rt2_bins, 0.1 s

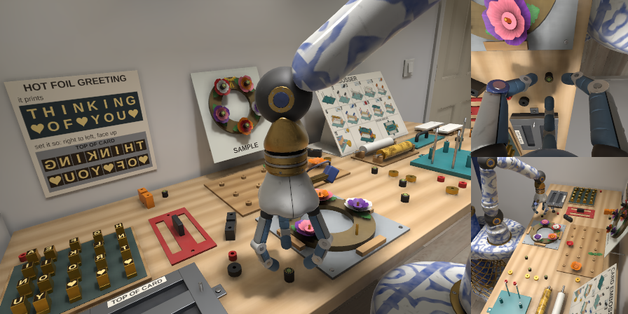R 281 230 51, 0 0 -100, -86 51 0, 45, tips 0 -31 146, 27 15 146, -27 15 146. Base. Camera 6 460 344, 83 -45 -32, -50 -86 -9

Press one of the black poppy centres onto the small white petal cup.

0 128 128 128 128 128 128 174 128 128 128 128 128 128 128 128 128 128 128 128
